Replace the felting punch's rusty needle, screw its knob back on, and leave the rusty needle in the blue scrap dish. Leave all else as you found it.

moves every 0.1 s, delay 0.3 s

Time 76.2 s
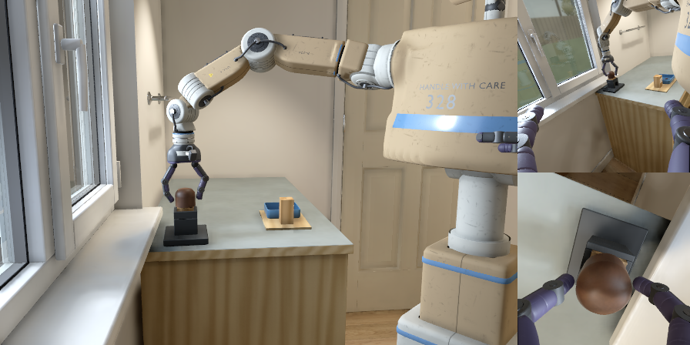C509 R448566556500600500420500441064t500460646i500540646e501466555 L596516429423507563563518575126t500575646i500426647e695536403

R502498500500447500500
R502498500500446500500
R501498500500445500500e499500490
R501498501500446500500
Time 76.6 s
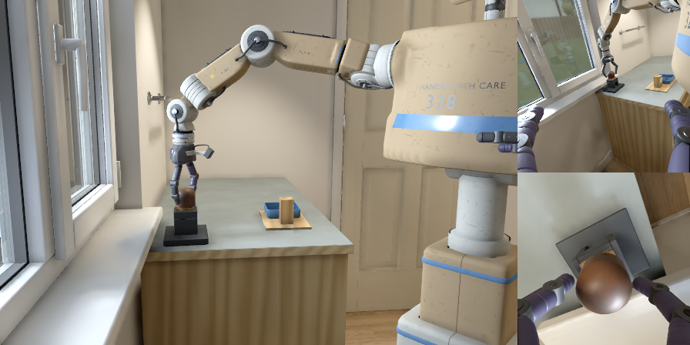C509 R448566556500600500485500401064t500460646i500540646e501464552 L596516429423507563563518575126t500575646i500426647e695536403

R501498500499446500500
R502498500499445500500
R502498500500445500500
R502498500500445501500e499501498
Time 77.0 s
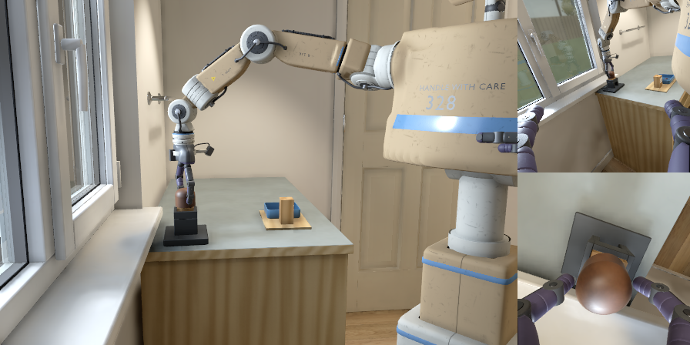C509 R448566556500600500560500420064t500460646i500540646e501464549 L595516429423507563563518575126t500575646i500426647e695536403

R501498500500447501500
R502498500500446500500e501499501
R501498500500445500500
R501498500500444500500e500501501
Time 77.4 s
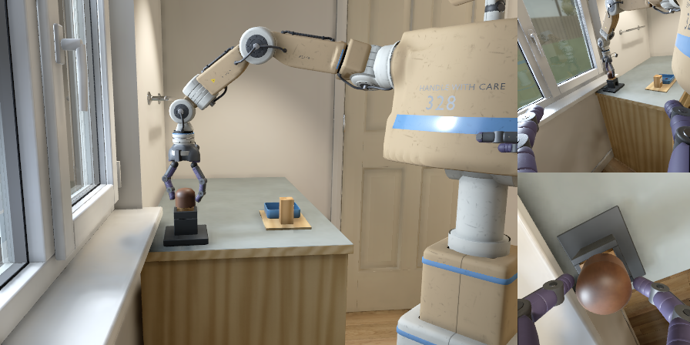C509 R448566556500600500599500487064t500460646i500540646e501464547 L595516429423507563563518575126t500575646i500426647e695536403

R501498500500445500500
R502498500500445500500e500501500
R502498500500446501500
R502498500500446501500e499501500
